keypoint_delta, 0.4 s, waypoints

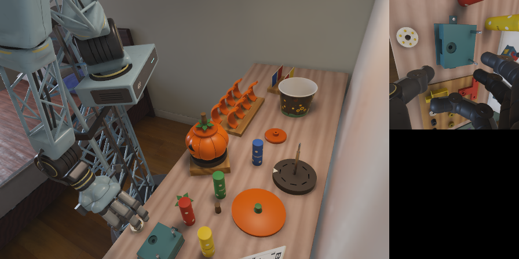R -295 654 386, 39 91 -16, 77 -42 -48, 64, tips 0 -45 176, 30 51 178, 0 43 178, -30 -22 139. Base. Camera 818, -9 64 77, 99 14 0

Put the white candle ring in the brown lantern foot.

R473547532565483518491484456t500500500i500501501m500499501r500500500 B500500500
